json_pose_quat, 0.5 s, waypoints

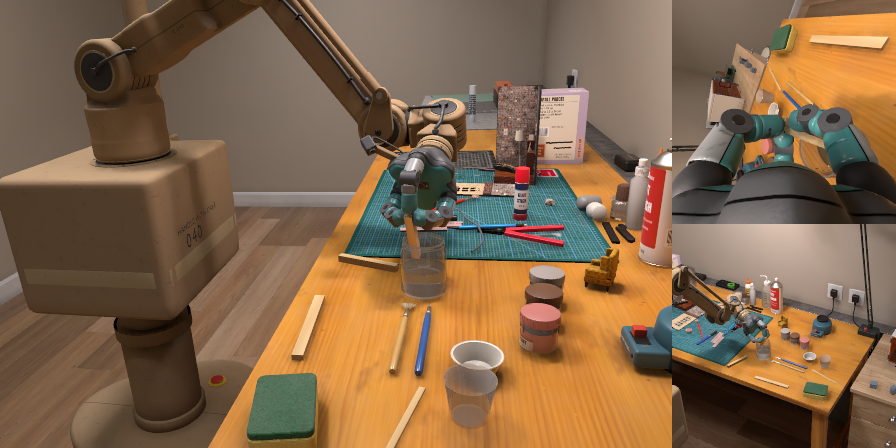R 625 -276 131, -21 -89 -40, 10 39 -92, 9, tips 0 -11 109, 15 9 113, -15 9 113. Camera 688 -1022 388, -21 92 -34, 98 20 -6
{"arm": {"position": [0.625, -0.276, 0.131], "rotation": [0.060, -0.097, -0.832, 0.543], "gripper": 0.009, "thumb": [0.000, -0.011, 0.109], "index": [0.015, 0.009, 0.113], "middle": [-0.015, 0.009, 0.113]}}

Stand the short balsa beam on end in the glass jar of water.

{"arm": {"position": [0.627, -0.270, 0.115], "rotation": [0.056, -0.100, -0.834, 0.540], "gripper": 0.000, "index": [0.006, 0.005, 0.106], "middle": [-0.006, 0.005, 0.106]}}
